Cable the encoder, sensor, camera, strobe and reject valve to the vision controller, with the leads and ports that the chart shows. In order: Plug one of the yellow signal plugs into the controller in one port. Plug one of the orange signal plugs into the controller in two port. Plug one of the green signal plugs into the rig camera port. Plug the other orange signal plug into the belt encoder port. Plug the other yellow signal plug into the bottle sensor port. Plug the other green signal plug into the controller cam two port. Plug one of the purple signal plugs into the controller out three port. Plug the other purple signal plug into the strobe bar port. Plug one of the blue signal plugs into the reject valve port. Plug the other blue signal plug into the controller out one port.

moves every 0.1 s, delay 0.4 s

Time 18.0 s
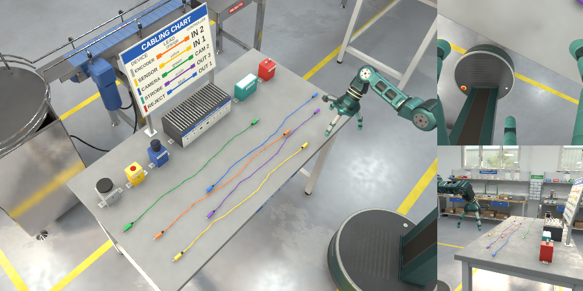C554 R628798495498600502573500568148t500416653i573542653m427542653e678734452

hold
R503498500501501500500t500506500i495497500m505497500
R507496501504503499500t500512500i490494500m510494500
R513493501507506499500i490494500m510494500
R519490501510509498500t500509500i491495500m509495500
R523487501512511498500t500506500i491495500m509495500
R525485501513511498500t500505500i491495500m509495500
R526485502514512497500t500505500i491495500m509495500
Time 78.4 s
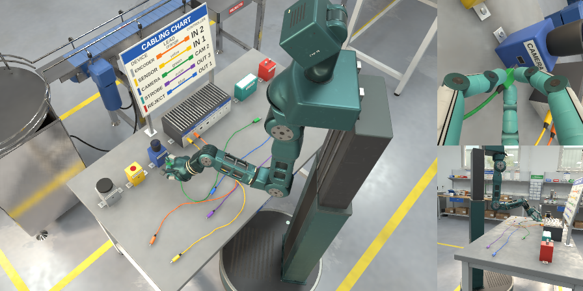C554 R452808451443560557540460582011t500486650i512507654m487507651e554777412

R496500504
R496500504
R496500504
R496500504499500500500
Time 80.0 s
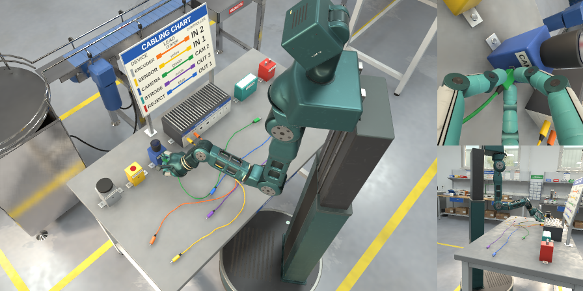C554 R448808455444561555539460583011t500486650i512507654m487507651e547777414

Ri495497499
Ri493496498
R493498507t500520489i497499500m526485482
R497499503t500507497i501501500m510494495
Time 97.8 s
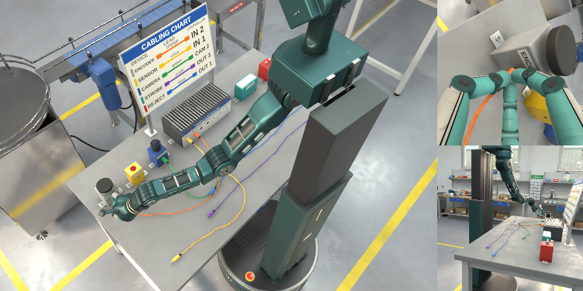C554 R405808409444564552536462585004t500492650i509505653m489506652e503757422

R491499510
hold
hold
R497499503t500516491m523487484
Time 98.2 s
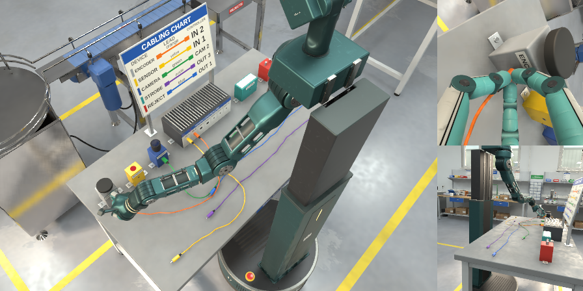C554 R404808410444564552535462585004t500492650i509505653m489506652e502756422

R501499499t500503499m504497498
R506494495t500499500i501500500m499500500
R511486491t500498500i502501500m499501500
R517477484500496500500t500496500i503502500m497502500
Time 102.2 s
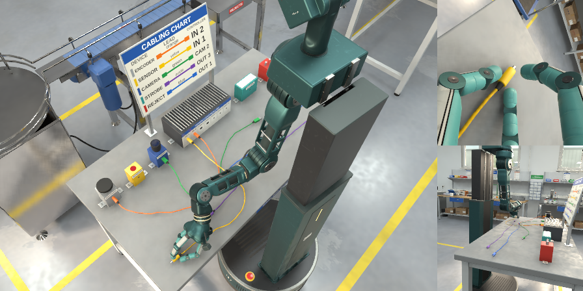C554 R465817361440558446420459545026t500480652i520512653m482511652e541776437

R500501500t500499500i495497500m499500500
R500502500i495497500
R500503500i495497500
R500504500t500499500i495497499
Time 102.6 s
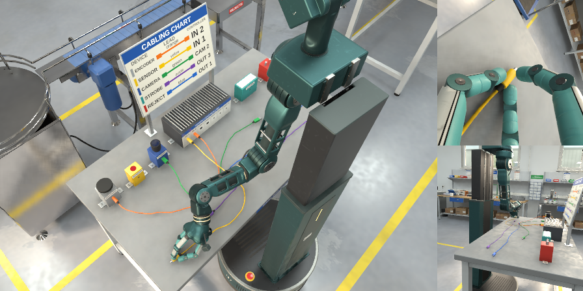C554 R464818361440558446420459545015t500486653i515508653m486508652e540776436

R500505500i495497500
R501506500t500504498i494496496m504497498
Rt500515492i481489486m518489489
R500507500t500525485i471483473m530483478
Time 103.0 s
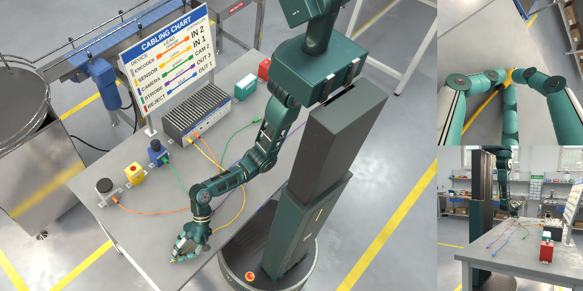C554 R464818361439558446421459545010t500486652i509505653m486508652e540776436

Rt500527482i469482469m532481473
Rt500526483i469482470m531482474
R501507501i470483471
hold
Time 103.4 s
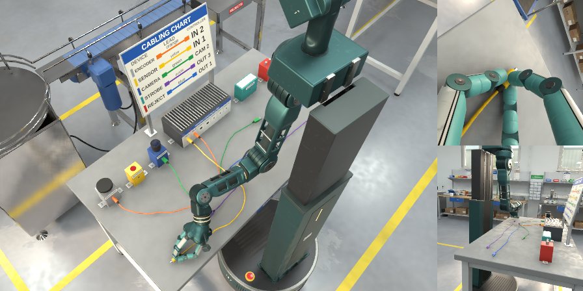C554 R464818360439558445421459545005t500488651i505503651m488507651e540776436

Ri489494493
Ri511506506
Ri516509508
Ri512507506
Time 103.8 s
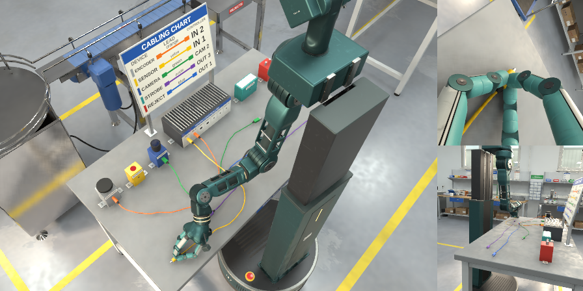C554 R464818360439557445421459545001t500490650i502501649m489507650e540776436

Rt500522485i501501500
Rt500521486i494497497
hold
hold
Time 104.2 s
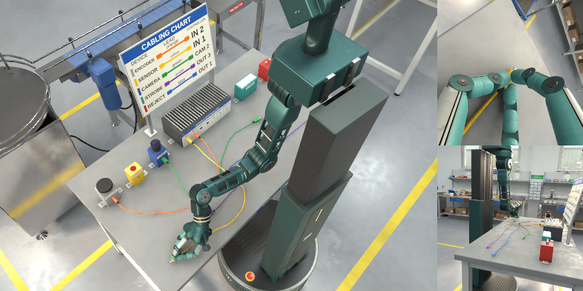C554 R464818360439557445421459545007t500492649i512507655m488507650e540776436

hold
hold
R502500501501503498500
R501492501502507497500
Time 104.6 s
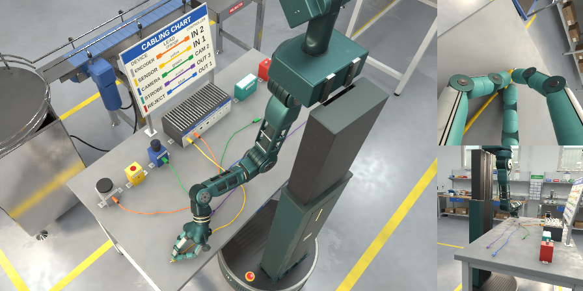C554 R464818360439557445421459545004t500492649i509505653m488507650e540776436

R499482503502510497500
R496475507502514498500
R493479515501516498500
R490484522501518499500
R487488526501518499500
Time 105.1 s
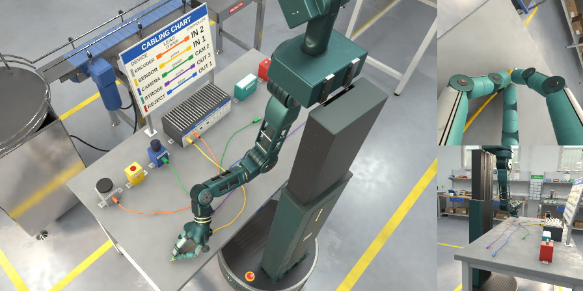C554 R464816361437560451423460550004t500492649i509505653m488507650e541776436

R486489527500518499500
R486490528500518499500
R486491529501518499500
R486491529501518499500
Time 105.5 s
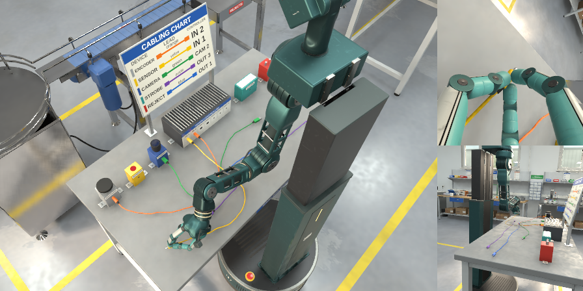C554 R461807369429563469436461567004t500492649i509505653m488507650e543776437

R486491529500519499500
R486493529500519499500
R485495530500518500500
R484497531500518501500
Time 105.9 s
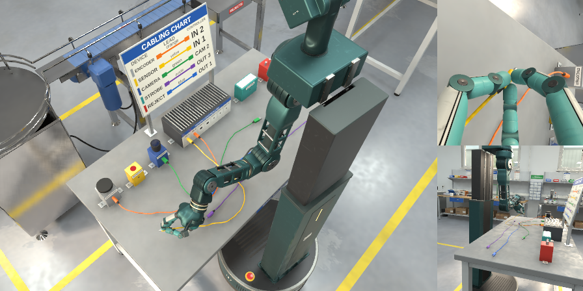C554 R454803382425565489456462581004t500492649i509505653m488507650e543776438

R484499532500518501500
R484501533501518501500
R484501533501518501500
R484502532501518501500
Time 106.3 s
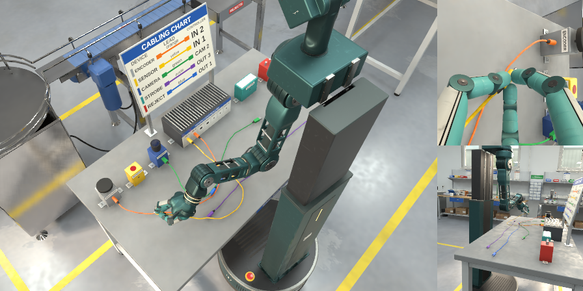C554 R448800396425565510480463591004t500492649i509505653m488507650e542776438

R484502532501518501500
R485505529501518501500
R485509525501517502500
R486513518501514502500
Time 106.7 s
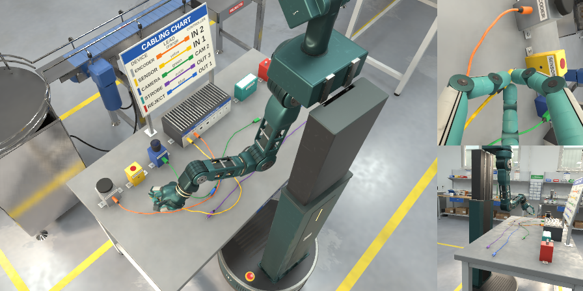C554 R442801410429565528502462593004t500492649i509505653m488507650e540776438

R487516513502511502500
R488511511502507502500
R491506509501503501500
R495502506
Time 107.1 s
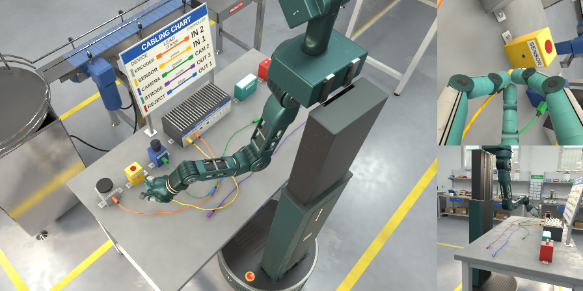C554 R434804424440563549530461587004t500492649i509505653m488507650e535775437

hold
hold
hold
R499500500
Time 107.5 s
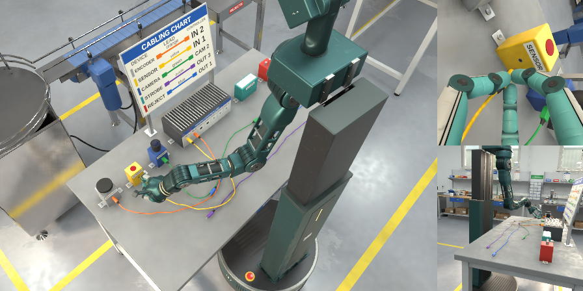C554 R430808429443561556539460583004t500492649i509505653m488507650e531774436

R497500501500499500500
R496500503
R496500503500498500500
R496500503
R496500504
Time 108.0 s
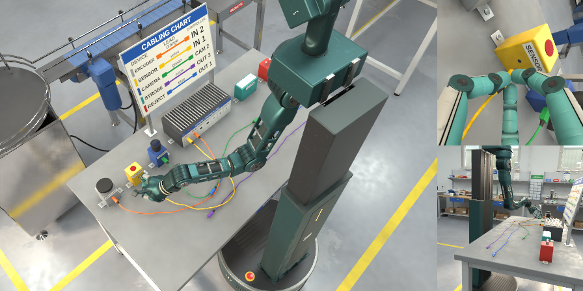C554 R430808429443561555539460583004t500492649i509505653m488507650e530774436

R496500504
R496500503499499500500
R496499503
R496498504500500500500
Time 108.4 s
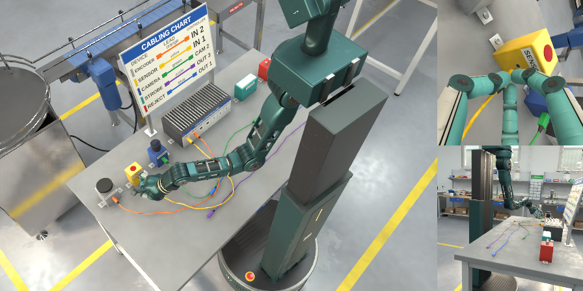C554 R428808430442561554537460584004t500492649i509505653m488507650e530773436

R495498504
R494499505
R493499506
R493499507
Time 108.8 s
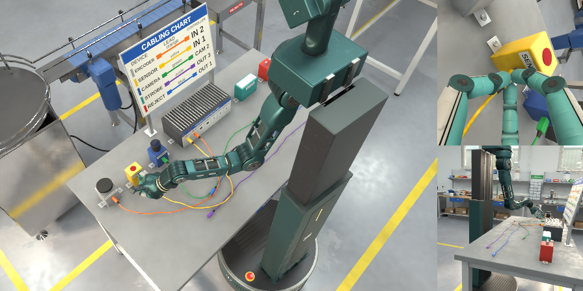C554 R426808432442561553536461585004t500492649i509505653m488507650e529773437

R492499508
R491499509
R490499509
hold
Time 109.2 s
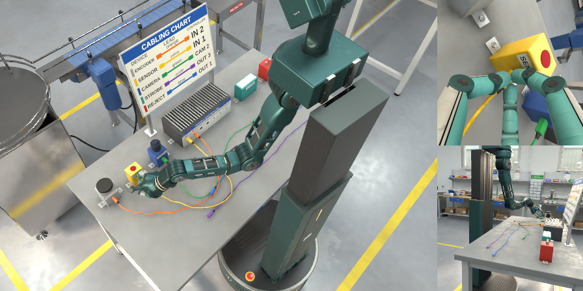C554 R426808432442562553536461585004t500492649i509505653m488507650e528773437

R493498507
hold
hold
R497499503t500511494m517490489
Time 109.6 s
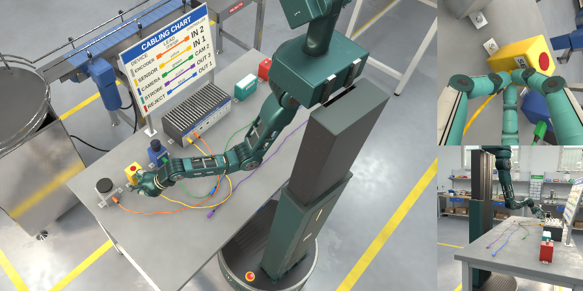C554 R425808433442562553536461585004t500492649i509505653m488507650e527773437

R501498499t500500501m501500500
R506493494t500499500i501501500m499500500
R511488492500502500500t500498500i502501500m499501500
R519485496500507499500t500496500i504502500m496502500
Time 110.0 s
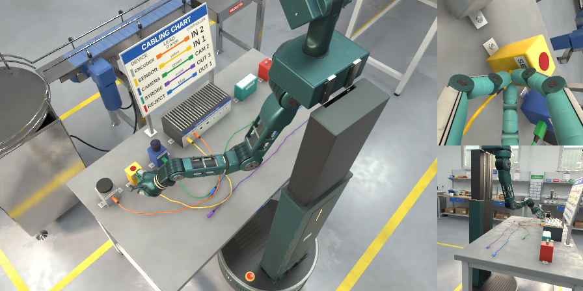C554 R425808433442562553536461585004t500492649i509505653m488507650e527773437

R525484503499512499500t500488502i511507500m490506501
R528488511499516499500t500482503i515509500m486508502
R527493518499518499500
R527495521499518499500t500490501m494503501
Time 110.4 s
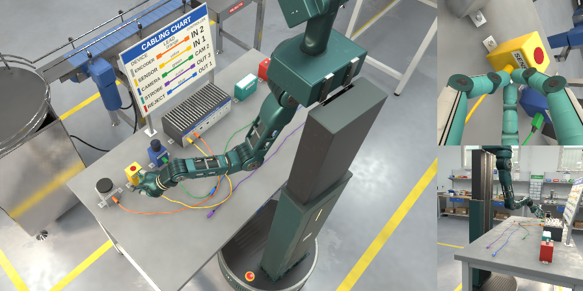C554 R428805432444562555538461584006t500491649i510506653m488507651e529773436

R527495521499517499500
R525495518500515500500t500498500
R521496516501513500500
R516497512501509499500
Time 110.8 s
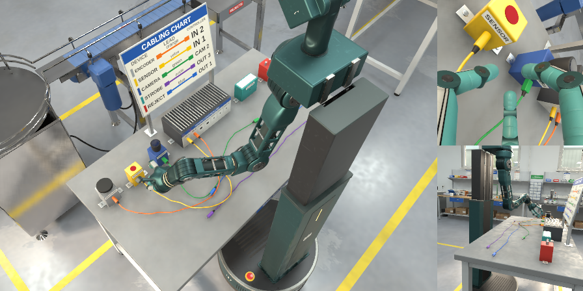C554 R441800437459564565557462573038t500473652i523513652m475514652e533774436

R510498508500506500500
R505499504
hold
hold
